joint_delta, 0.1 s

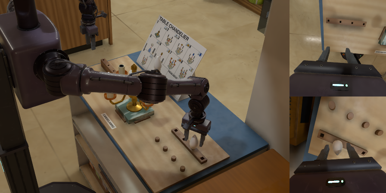R joints 91 41 -123 66 -61 13 -93, 565 -354 875, 0 0 -100, -51 86 0, 58. L joints 130 69 -138 112 -76 9 -51, 421 363 1010, 0 0 -100, 1 -100 0, 52. Torso joints 794. Base. Camera -199 -1228 2022, 40 67 -62, 86 -50 1

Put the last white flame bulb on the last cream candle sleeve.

R480492499485518497500500 L500500500500500500500500 B500500500
